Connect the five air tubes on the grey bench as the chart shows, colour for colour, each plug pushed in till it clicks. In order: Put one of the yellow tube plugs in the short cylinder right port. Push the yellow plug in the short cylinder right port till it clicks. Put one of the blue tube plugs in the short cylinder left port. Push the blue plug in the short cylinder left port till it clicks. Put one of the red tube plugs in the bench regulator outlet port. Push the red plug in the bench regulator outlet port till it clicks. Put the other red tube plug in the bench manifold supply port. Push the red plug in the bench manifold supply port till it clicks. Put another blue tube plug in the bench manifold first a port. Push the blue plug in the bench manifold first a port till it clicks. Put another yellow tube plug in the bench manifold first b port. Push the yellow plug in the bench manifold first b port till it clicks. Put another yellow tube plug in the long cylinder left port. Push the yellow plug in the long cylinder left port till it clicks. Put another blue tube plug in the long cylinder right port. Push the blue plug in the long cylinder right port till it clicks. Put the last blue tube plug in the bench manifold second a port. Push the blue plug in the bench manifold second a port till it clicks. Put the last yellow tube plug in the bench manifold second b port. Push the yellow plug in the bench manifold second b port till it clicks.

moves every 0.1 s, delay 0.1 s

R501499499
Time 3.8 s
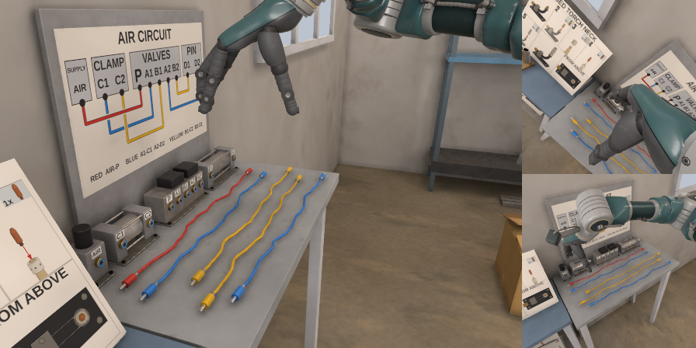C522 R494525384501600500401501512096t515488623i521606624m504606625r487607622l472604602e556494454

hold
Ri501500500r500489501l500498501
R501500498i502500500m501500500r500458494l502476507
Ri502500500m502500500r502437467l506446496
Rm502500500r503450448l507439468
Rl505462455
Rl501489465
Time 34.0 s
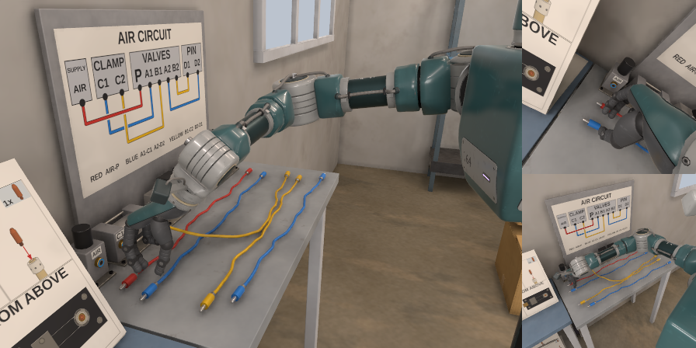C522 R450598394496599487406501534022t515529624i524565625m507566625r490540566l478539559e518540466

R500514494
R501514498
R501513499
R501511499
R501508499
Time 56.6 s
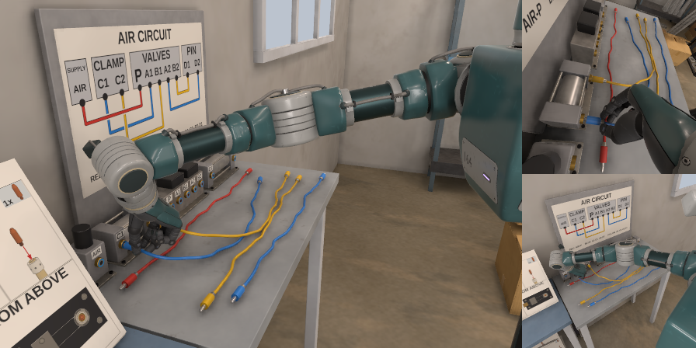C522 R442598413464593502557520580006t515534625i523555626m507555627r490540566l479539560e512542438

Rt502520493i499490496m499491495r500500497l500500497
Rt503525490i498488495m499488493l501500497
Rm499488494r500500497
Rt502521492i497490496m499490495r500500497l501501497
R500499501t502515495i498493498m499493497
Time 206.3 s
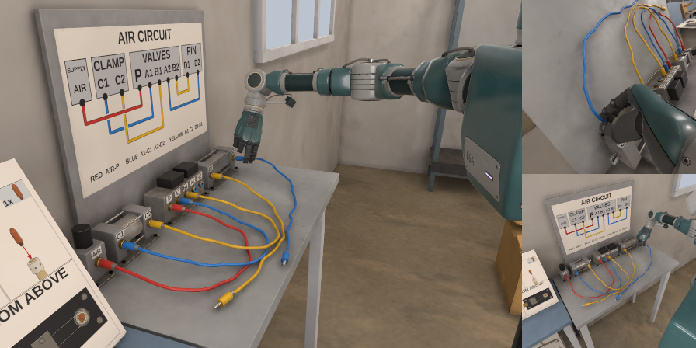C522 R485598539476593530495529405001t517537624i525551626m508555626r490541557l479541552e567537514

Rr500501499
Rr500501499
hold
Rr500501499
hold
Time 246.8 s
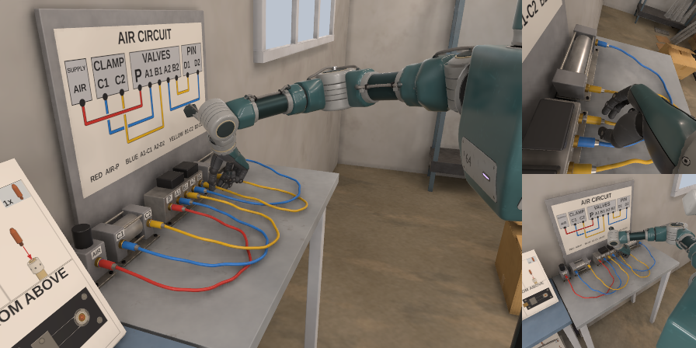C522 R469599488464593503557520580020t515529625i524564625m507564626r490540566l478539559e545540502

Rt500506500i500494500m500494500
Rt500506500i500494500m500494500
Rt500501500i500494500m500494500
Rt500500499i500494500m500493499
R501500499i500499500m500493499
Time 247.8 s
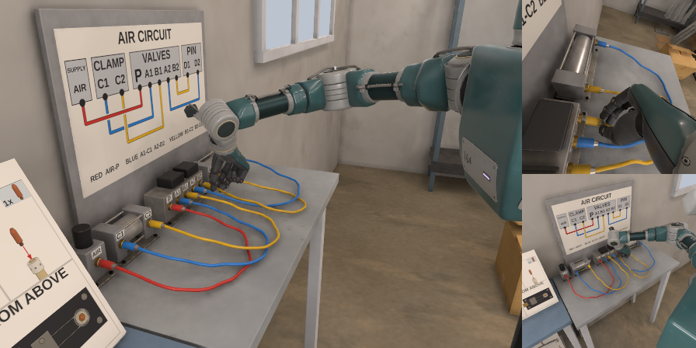C522 R469599488464593503557520580005t515532625i524553626m507551627r490540566l478539559e545540502

Rr500500497l501501497
Ri497488495r500500497
R498498501t502526490l500500498
R496497503r500500497l500500498
R494497503l500500498
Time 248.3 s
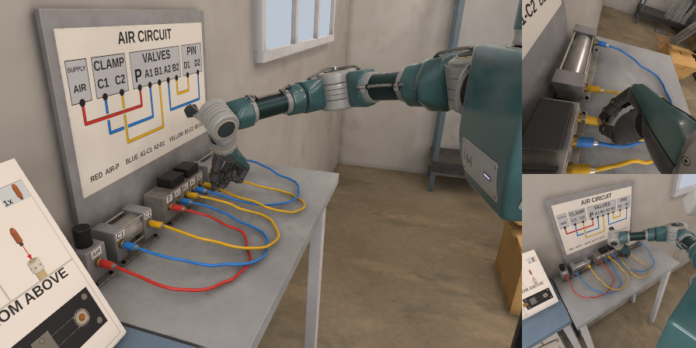C522 R469599488464593502557520580003t516534625i525552626m509552625r490540561l479540556e545540502

R492497503r500501497l500501498
R491498503l500501498
R491499503500500501500
R493499501i496487495r500501498l500501498
R495498501
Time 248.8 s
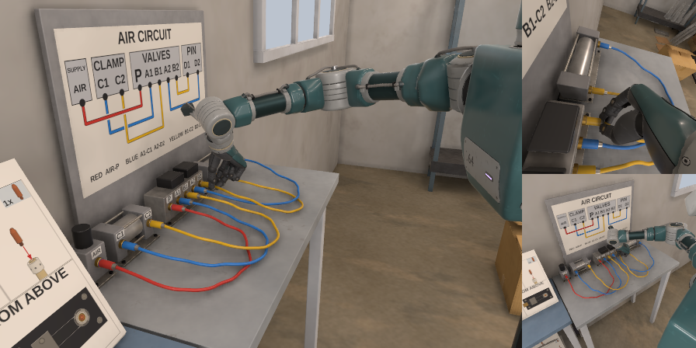C522 R467599489465594502557519580002t515534625i524552626m509552625r490541558l478541553e544540501

Rm496488494r500501499
Rr500502499
hold
hold
R498499499
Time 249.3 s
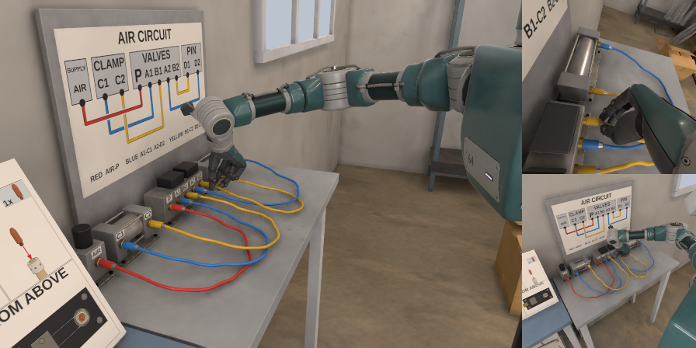C522 R467598489465594502557519580002t513534625i524551626m503552626r490543556l478542551e544540501

R501500498
R503500497t504526490
R504500497
hold
Rr499500500
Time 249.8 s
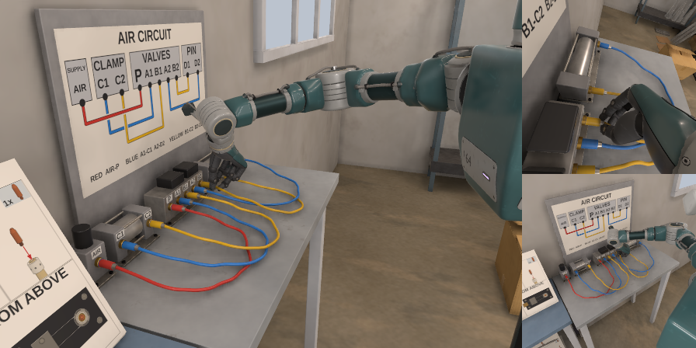C522 R467599489464593502557520580002t513534625i524551626m503552626r490543556l478542551e545540502

Rt503519493i498494497m502493495r499499502l500499501
R500499498t502505498i500507500m502503498r500498506l501499503
Rt502496500i500511500m502512500r500499506l501497506
R502498499t501493500i501513501m502512500r500499504l501498507
R506490499t501492500i499510500m502510500r500500502
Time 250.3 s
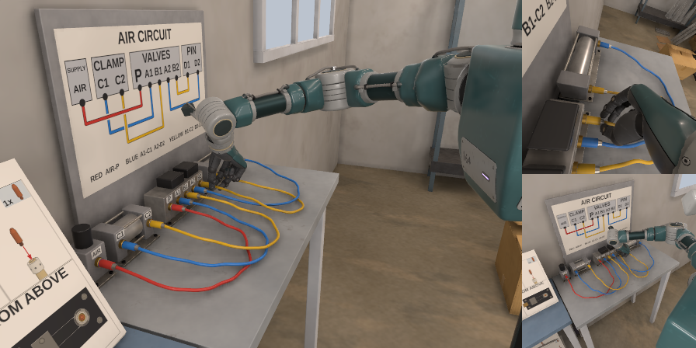C522 R467599488464593502557520580011t515533624i524559626m505560625r490541561l479539556e545540502

R509482498t500496500i499504500m501503500r500500502
R511479498497498502500t500499500r500500502
R512481498493495503500t500501500r500500502
R513482498492494503500r500500502
R514482498493494503500
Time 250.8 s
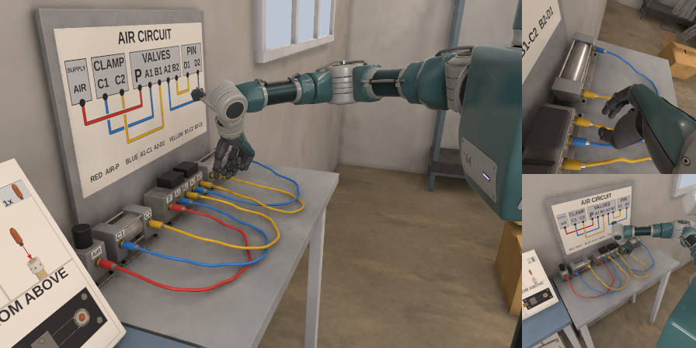C522 R472590488462592495553527581022t515528624i524565626m507565625r490541564l479539559e550537506

R518479494497489502500r500499501e523488514
R524477491502484500500
R527477488505482499500
R527480487505482499500
R527482488505483499500
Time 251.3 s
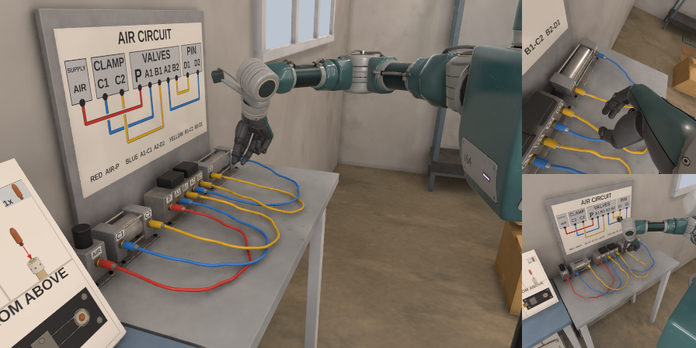C522 R484579484463592485530527591022t515529624i524565626m507565625r490540566l479539559e562532513

R526483488504485499500
R522485489503488499500
R517489492502492499500
R509494495
hold
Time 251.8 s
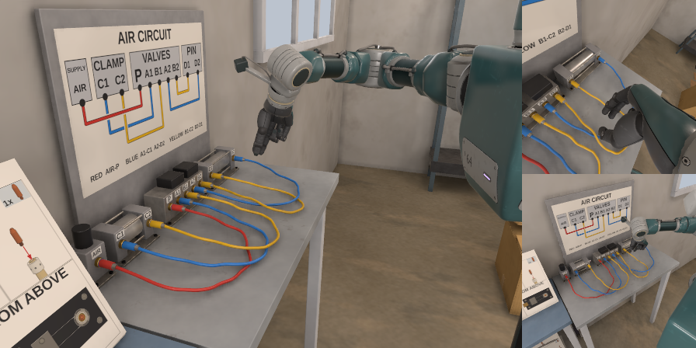C522 R495571479467593483509521597022t515529624i524565626m507565625r490540566l479539559e571529516

hold
hold
hold
hold
hold
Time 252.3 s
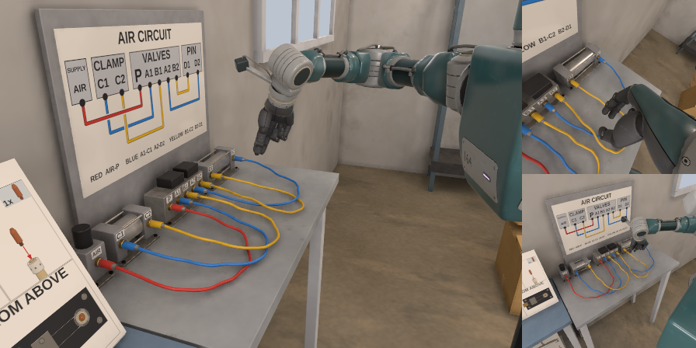C522 R495571479467593483510521597022t515529624i524565626m507565625r490540566l479539559e571529516

hold
hold
hold
hold
hold
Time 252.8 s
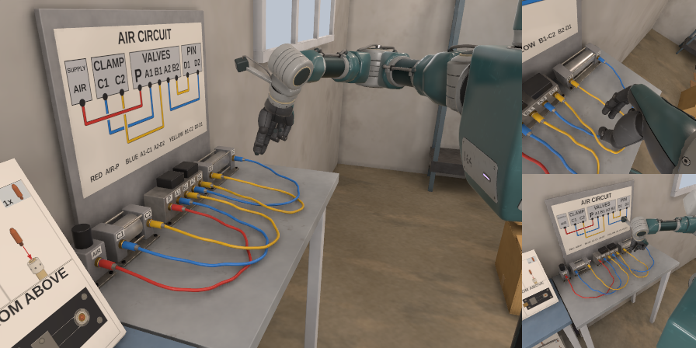C522 R495571479467593483510521597022t515529624i524565626m507565625r490540566l479539559e571529516

done
